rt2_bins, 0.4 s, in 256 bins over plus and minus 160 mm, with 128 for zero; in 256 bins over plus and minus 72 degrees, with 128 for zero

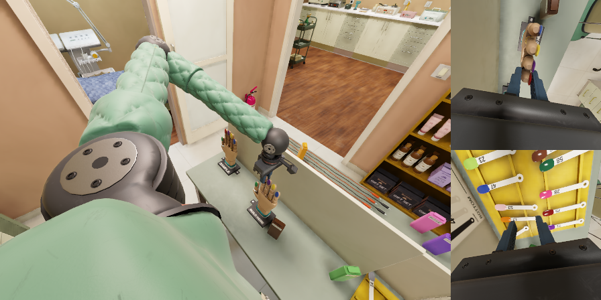R 516 -294 953, 0 0 -100, -100 3 0, 38. L 488 303 1070, 0 0 -100, -100 3 0, 18. Base. Head 53 46. Camera 110 64 1676, 41 55 -72, 80 -60 -1

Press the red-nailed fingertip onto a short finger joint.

0 128 128 128 128 128 128 167 128 128 117 128 128 128 255 128 128 128 128 128
